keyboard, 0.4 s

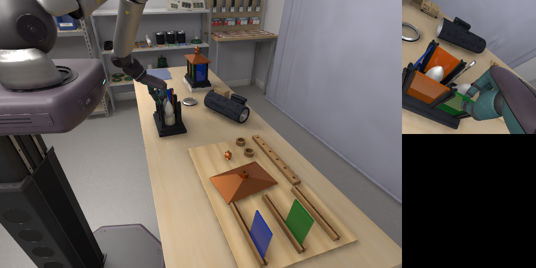R -178 430 878, 6 100 1, 97 -6 24, 0, tips 15 39 124, 16 53 126, 7 45 64, -10 42 58, -22 42 52. Base. Camera 578, 0 56 83, 100 -1 0

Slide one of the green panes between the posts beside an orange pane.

> f1 thumb -1 -10 2 index -1 10 3
